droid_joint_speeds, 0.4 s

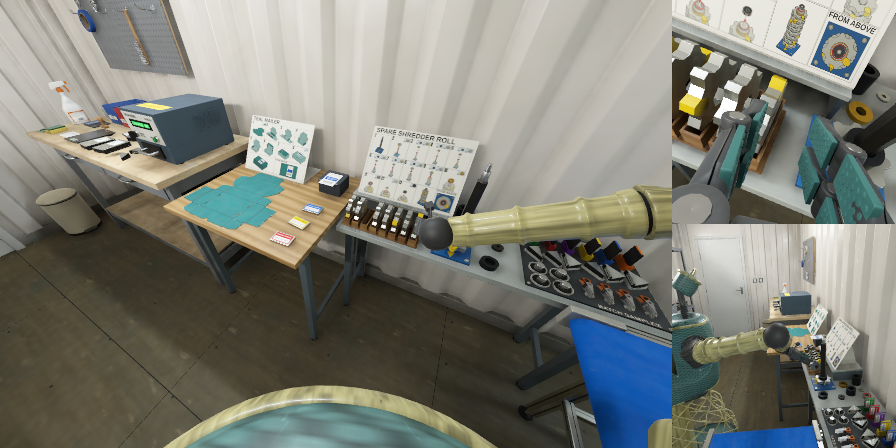R joints 118 47 45 126 31 69 113, 772 -247 94, 81 -19 -56, -23 -97 -1, 41. Torso joints 558. Base. Camera 135 9 616, 76 8 -65, 11 -99 0

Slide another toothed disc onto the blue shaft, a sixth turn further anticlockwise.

[-0.18, -0.59, 0.27, -0.40, 0.45, 0.14, 0.13, 0.74, 0.000, 0.000, 0.000, -0.002]
